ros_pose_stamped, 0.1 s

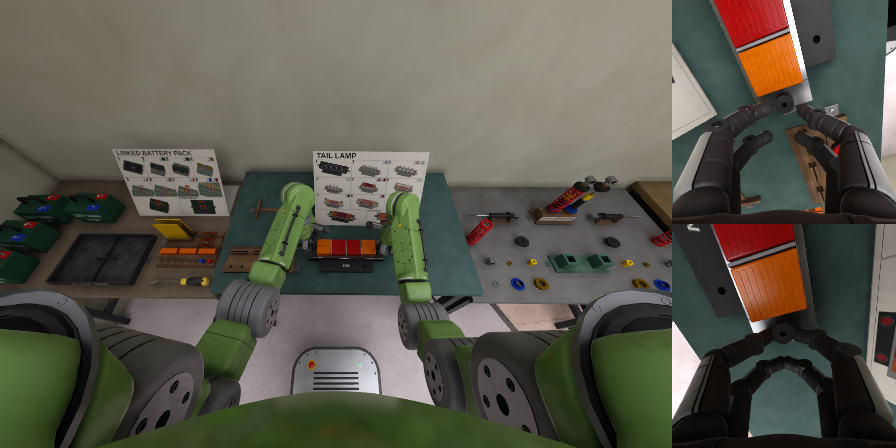R 500 -188 51, 0 0 -100, 97 -23 0, 16, tips 18 -16 144, 18 16 145, -18 4 143, -18 -5 143. L 513 106 73, 0 1 -100, -94 35 0, 27, tips 18 21 147, 18 -21 147, -18 -21 146, -18 21 146. Base. Head 0 57. Camera 104 -1 822, 54 0 -84, 0 -100 0
right_pose: {position: {x: 0.4998, y: -0.1882, z: 0.0509}, orientation: {x: -0.786, y: -0.619, z: -0.001, w: 0.001}}
right_gripper: {position: 0.0161}
right_thumb: {thumb_x: 0.0181, thumb_y: -0.0164, thumb_z: 0.1443}
right_index: {index_x: 0.0184, index_y: 0.0157, index_z: 0.1447}
right_middle: {middle_x: -0.0184, middle_y: 0.0040, middle_z: 0.1429}
right_ring: {ring_x: -0.0184, ring_y: -0.0045, ring_z: 0.1427}
left_pose: {position: {x: 0.5133, y: 0.1062, z: 0.0733}, orientation: {x: -0.572, y: 0.820, z: 0.003, w: 0.001}}
left_gripper: {position: 0.0269}
left_thumb: {thumb_x: 0.0181, thumb_y: 0.0215, thumb_z: 0.1468}
left_index: {index_x: 0.0184, index_y: -0.0214, index_z: 0.1471}
left_middle: {middle_x: -0.0184, middle_y: -0.0210, middle_z: 0.1461}
left_ring: {ring_x: -0.0184, ring_y: 0.0210, ring_z: 0.1463}
base: {forward: 0.0000, left: 0.0000, turn_left: 0.000}
head: {pan: -0.001, tilt: 0.993}

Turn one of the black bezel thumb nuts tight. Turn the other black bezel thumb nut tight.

right_pose: {position: {x: 0.5004, y: -0.1867, z: 0.0513}, orientation: {x: -0.789, y: -0.615, z: -0.002, w: 0.002}}
right_gripper: {position: 0.0011}
right_thumb: {thumb_x: 0.0183, thumb_y: 0.0222, thumb_z: 0.1173}
right_index: {index_x: 0.0184, index_y: -0.0364, index_z: 0.0985}
right_middle: {middle_x: -0.0184, middle_y: -0.0427, middle_z: 0.0962}
right_ring: {ring_x: -0.0184, ring_y: 0.0415, ring_z: 0.0977}
left_pose: {position: {x: 0.5133, y: 0.1055, z: 0.0733}, orientation: {x: -0.572, y: 0.821, z: 0.003, w: 0.001}}
left_gripper: {position: 0.0267}
left_thumb: {thumb_x: 0.0181, thumb_y: 0.0214, thumb_z: 0.1468}
left_index: {index_x: 0.0184, index_y: -0.0205, index_z: 0.1469}
left_middle: {middle_x: -0.0184, middle_y: -0.0208, middle_z: 0.1461}
left_ring: {ring_x: -0.0184, ring_y: 0.0207, ring_z: 0.1463}
head: {pan: 0.000, tilt: 0.991}
